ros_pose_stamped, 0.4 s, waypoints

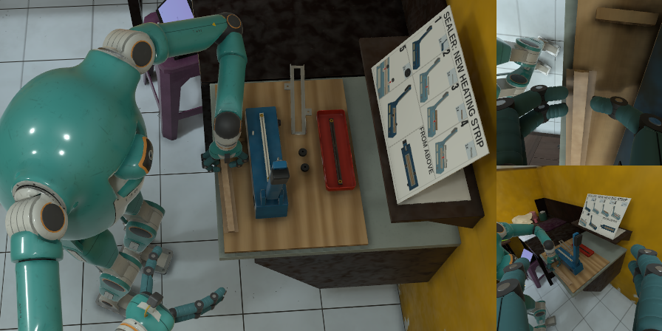R 412 -277 547, 24 93 -30, 97 -26 -4, 126, tips 0 -75 146, 12 74 147, -12 74 147. L 300 205 32, -4 -2 -100, 89 45 -5, 25, tips 0 21 130, 12 -20 131, -12 -20 131. Base. Camera 634 -633 1816, -14 43 -89, 94 34 2
right_pose: {position: {x: 0.4119, y: -0.2770, z: 0.5470}, orientation: {x: -0.645, y: -0.481, z: -0.462, w: 0.372}}
right_gripper: {position: 0.1261}
right_thumb: {thumb_x: 0.0000, thumb_y: -0.0749, thumb_z: 0.1456}
right_index: {index_x: 0.0115, index_y: 0.0736, index_z: 0.1467}
right_middle: {middle_x: -0.0115, middle_y: 0.0736, middle_z: 0.1467}
left_pose: {position: {x: 0.2998, y: 0.2049, z: 0.0317}, orientation: {x: -0.524, y: -0.852, z: 0.020, w: 0.012}}
left_gripper: {position: 0.0247}
left_thumb: {thumb_x: 0.0000, thumb_y: 0.0215, thumb_z: 0.1296}
left_index: {index_x: 0.0115, index_y: -0.0204, index_z: 0.1308}
left_middle: {middle_x: -0.0115, middle_y: -0.0203, middle_z: 0.1311}
base: {forward: 0.0000, left: 0.0000, turn_left: 0.000}

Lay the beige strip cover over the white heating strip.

right_pose: {position: {x: 0.4119, y: -0.2770, z: 0.5472}, orientation: {x: -0.645, y: -0.481, z: -0.462, w: 0.373}}
left_pose: {position: {x: 0.3019, y: 0.2012, z: 0.0127}, orientation: {x: -0.524, y: -0.852, z: 0.020, w: 0.011}}
left_gripper: {position: 0.0264}
left_thumb: {thumb_x: 0.0000, thumb_y: 0.0227, thumb_z: 0.1302}
left_index: {index_x: 0.0115, index_y: -0.0212, index_z: 0.1308}
left_middle: {middle_x: -0.0115, middle_y: -0.0210, middle_z: 0.1311}
